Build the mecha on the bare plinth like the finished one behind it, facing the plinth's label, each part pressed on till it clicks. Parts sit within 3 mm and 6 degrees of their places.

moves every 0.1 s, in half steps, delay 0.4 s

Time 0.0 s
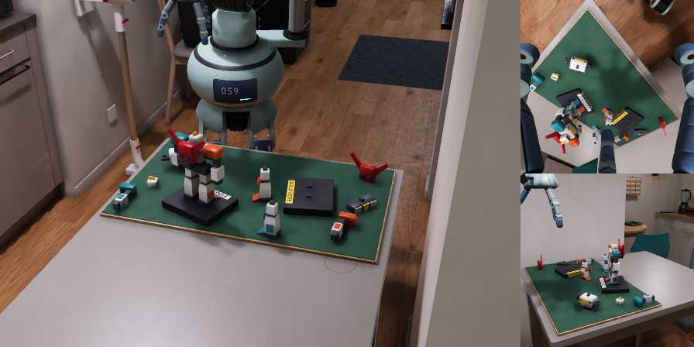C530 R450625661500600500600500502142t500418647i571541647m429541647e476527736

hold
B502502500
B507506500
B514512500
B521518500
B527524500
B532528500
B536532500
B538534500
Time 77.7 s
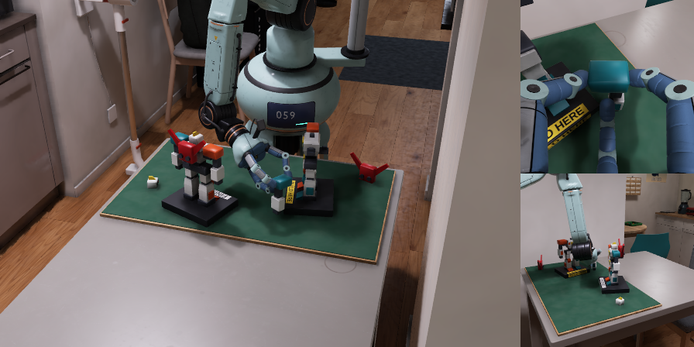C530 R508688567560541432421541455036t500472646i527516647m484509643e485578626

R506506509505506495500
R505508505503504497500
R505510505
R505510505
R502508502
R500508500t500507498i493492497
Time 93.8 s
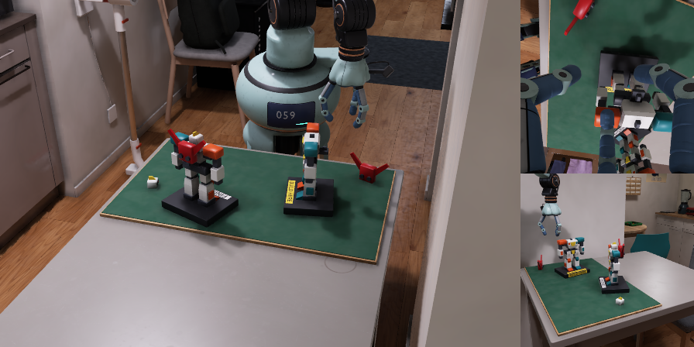C530 R552659596499600500456500410063t500460647i535520647m466520647e531538657

R521580512500452498500
R509562506500470498500
R503538503500484500500
R500514500500494500500
R500502500
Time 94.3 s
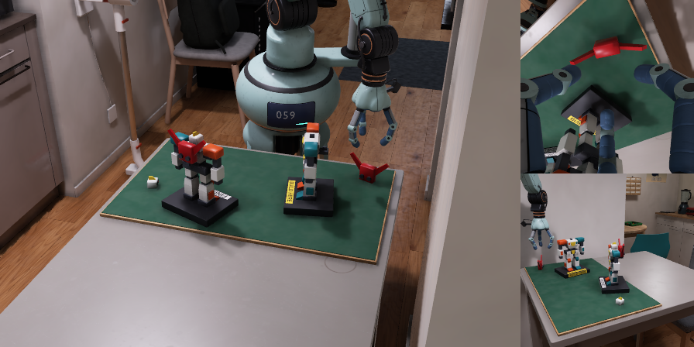C530 R566677604499600500516500401064t500460647i535520647m466520647e542546649

hold
hold
R498508500
R498518502500498500500
R499528504
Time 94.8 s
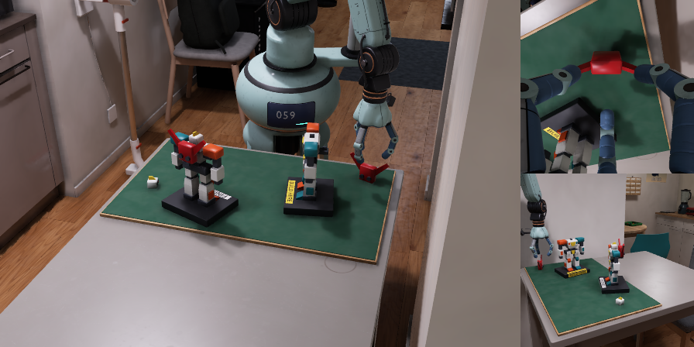C530 R568688605500600500536500407064t500460647i535520647m466520647e545551644

R498532502
R498532502
R498528500
R500520500
R500512500t500503500i498499500m502499500
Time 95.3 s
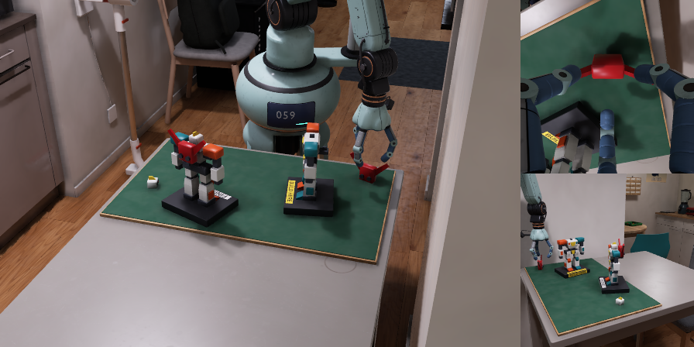C530 R568692606500600500537500407064t500460647i535520647m466520647e546553642

Rt500506500i496497500m504497500
Ri496497500
Rt500506500i495497500m504497500
Rt500506500i495498500m505498500
Rt500506500i495498500m505498500
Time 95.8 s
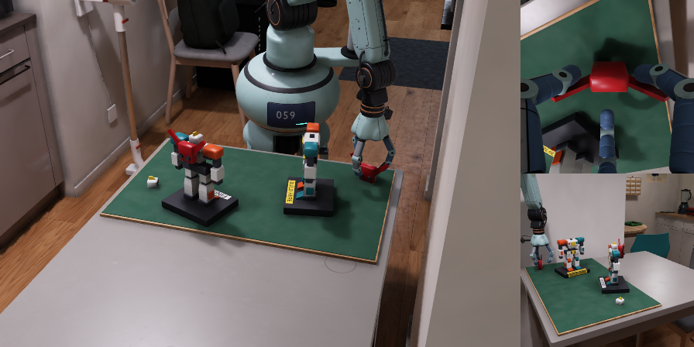C530 R567698606500600500537500407063t500461647i535520647m466520647e547557638

Rt500506500i498499500m505498500
Rt500500499i500499500m504497500
R500502500t500499499m504497500
Rm504497500
Rm504498500
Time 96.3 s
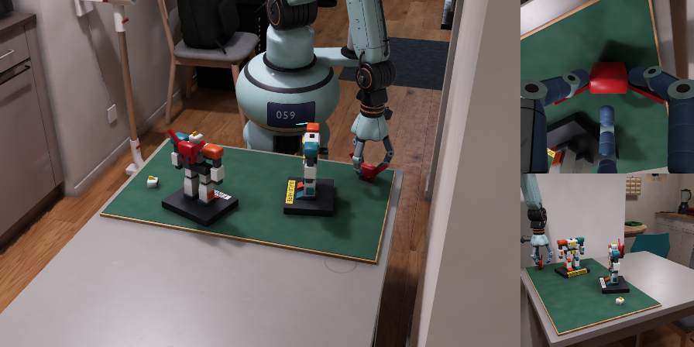C530 R567698606500600500537500407049t500469647i529517647m472516647e547557638

Rm505498500
Rm505498500
Rm504497500
Rm504497500
Rm504497500
